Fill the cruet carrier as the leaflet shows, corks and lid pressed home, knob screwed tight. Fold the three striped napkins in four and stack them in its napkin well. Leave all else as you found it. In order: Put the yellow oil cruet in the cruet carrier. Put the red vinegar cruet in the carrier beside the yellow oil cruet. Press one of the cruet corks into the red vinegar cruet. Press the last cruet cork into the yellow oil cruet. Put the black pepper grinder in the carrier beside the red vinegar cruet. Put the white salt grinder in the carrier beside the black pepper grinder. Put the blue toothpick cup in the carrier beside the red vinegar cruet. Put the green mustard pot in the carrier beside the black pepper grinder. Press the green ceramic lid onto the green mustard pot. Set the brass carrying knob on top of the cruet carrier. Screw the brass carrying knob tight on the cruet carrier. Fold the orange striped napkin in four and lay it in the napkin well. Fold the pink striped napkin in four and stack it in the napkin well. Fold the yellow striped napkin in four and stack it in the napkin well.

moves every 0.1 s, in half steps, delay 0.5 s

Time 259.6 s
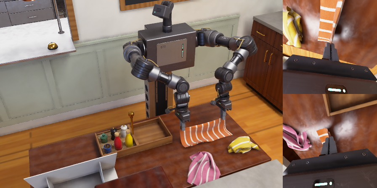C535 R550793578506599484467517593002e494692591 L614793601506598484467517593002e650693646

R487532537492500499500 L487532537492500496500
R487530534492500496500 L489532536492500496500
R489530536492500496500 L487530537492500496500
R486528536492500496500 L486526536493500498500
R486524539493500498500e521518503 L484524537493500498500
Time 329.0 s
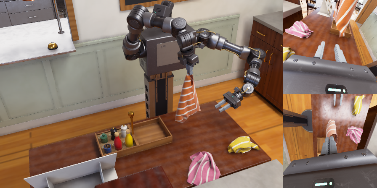C535 R559703592517598512560500420002e491634628 L603773600413531462460499592032e682735687

L467502489489502525500
L470502489489502525500
L471502488488502523500
L472502489490500522500
L478502493491500518500
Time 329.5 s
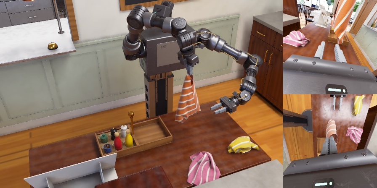C535 R559703592517598512560500420002e491634628 L596773597408509462462499593032e677746685

L486502496495500512500
L493500498
hold
hold
hold
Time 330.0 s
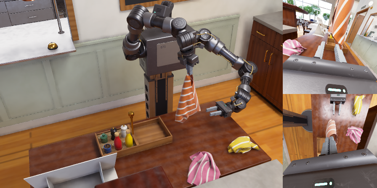C535 R559703592517598512560500420002e491634628 L589774595408489464463500593032e670757683

L495500497
L489500491
L480500483500500503500
L473502478
L468502475500500503500
L464500473497500503500
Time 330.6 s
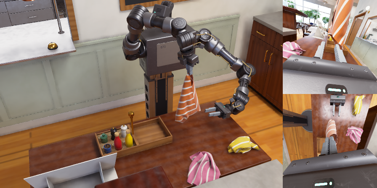C535 R559703592516598512560500420002e491634628 L588774594408486464463500593032e668759682

L461496478498500504500
L458492481498500504500
L457490484500500506500
L457490484497500505500
L459492485497500505500
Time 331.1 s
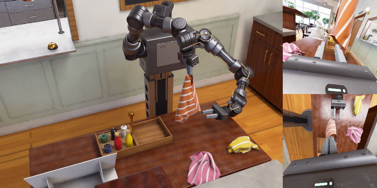C535 R559703592516598512560500420002e491634628 L582774589408484464464500593032e663761677

L457490484497500505500
L459490485498500507500
L457486487498500507500
L459486485498500507500
L460482484496498508500
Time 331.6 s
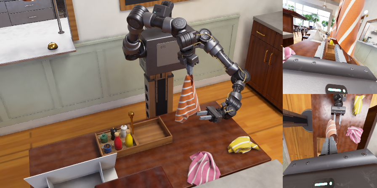C535 R559703592516598512560500420002e491634628 L571772585409479465464500593032e656764671

L460484487496500508500
L463486487498500507500e472504482
L472490489498500504500
L481492493498500504500
L492496496
